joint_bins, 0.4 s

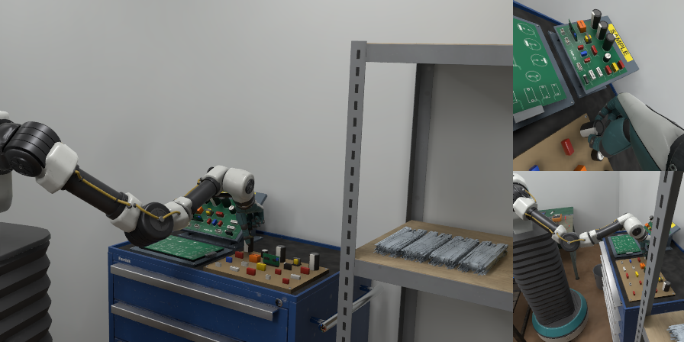R joints 38 34 69 38 -70 -29, 591 -500 49, 8 -16 -98, 97 24 4, 14, tips 15 25 124, 16 66 125, 6 44 72, -9 40 63, -21 39 57. Torso joints 452. Base. Camera -1174 -1110 590, 93 31 -18, 32 -95 3

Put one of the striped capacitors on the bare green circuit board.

126 109 155 104 110 148 1 128 128 128 128 128 128 128 128 124 127 128 125 128 129 126 128 128 128 128
